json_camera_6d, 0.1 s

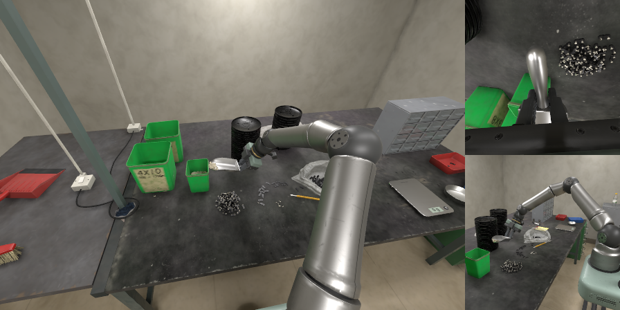R 34 57 902, -55 54 64, 14 81 -57, 17. Base. Camera 789, 0 -77 -64
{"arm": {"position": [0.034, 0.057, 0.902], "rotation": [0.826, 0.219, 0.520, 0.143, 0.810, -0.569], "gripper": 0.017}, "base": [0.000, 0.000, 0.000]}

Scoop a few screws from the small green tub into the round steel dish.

{"arm": {"position": [0.034, 0.056, 0.902], "rotation": [0.825, 0.221, 0.521, 0.143, 0.810, -0.569], "gripper": 0.000}, "base": [0.000, -0.003, 0.000]}
